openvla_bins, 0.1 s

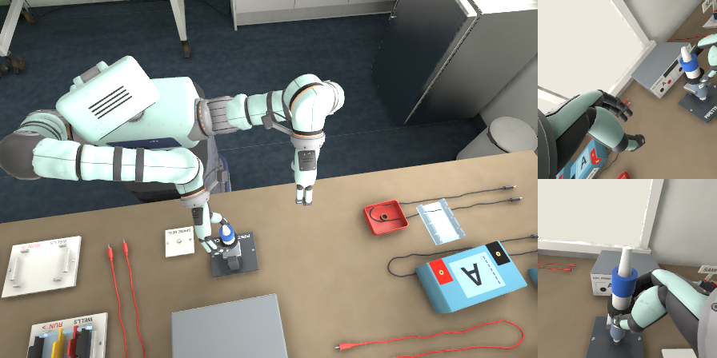R -101 144 733, 57 49 65, -23 86 -45, 34, tips 9 16 104, 18 64 105, 3 63 106. L 66 22 670, -3 46 89, -11 -88 45, 36, tips 13 -15 104, 17 -64 105, 3 -64 105. Base. Camera 875, 3 -46 -89

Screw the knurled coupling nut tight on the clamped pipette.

128 128 128 128 128 128 111 128 128 128 127 129 128 128 128 128 128 128 128 128 128 128 113 128 128 128 128 128 128 128 128 128 128 128 128
